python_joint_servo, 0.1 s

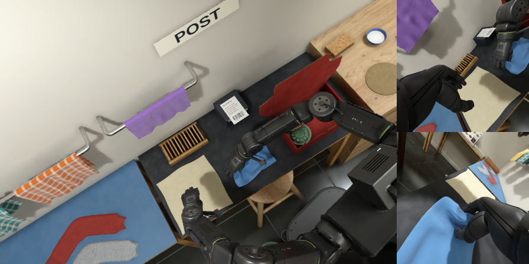R joints 81 -2 -108 68 98 -33 -15, 494 179 12, 0 2 -100, 17 98 2, 28, tips 14 24 102, 17 63 105, 3 66 105, -11 67 103, -23 69 92. L joints -15 147 -21 111 -159 -22 -80, 469 378 213, 0 0 -100, -91 42 0, 36, tips 13 -15 105, 18 -63 106, 3 -64 105, -11 -64 102, -23 -66 92. Torso joints 660. Base. Camera 138 340 1502, 38 -10 -92, -67 -72 -19
right.servo_j([1.419, -0.033, -1.881, 1.179, 1.717, -0.581, -0.269])
right.gripper.move(0.028)
right.move_thumb(0.014, 0.024, 0.102)
right.move_index(0.017, 0.063, 0.105)
right.move_middle(0.003, 0.066, 0.105)
right.move_ring(-0.011, 0.067, 0.103)
right.move_little(-0.023, 0.069, 0.092)
left.servo_j([-0.263, 2.559, -0.367, 1.939, -2.766, -0.393, -1.389])
left.gripper.move(0.036)
left.move_thumb(0.013, -0.015, 0.105)
left.move_index(0.018, -0.063, 0.106)
left.move_middle(0.003, -0.064, 0.105)
left.move_ring(-0.011, -0.064, 0.102)
left.move_little(-0.023, -0.066, 0.092)
torso.move(0.660)
base.move(0.000, 0.000, 0.000)

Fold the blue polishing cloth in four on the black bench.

right.servo_j([1.413, -0.030, -1.881, 1.181, 1.714, -0.573, -0.272])
right.gripper.move(0.011)
right.move_thumb(0.014, 0.034, 0.100)
right.move_index(0.017, 0.055, 0.103)
right.move_middle(0.003, 0.059, 0.104)
right.move_ring(-0.011, 0.059, 0.103)
right.move_little(-0.023, 0.060, 0.092)
left.servo_j([-0.261, 2.561, -0.367, 1.941, -2.766, -0.393, -1.388])
left.move_thumb(0.012, -0.014, 0.105)
left.move_ring(-0.011, -0.065, 0.102)
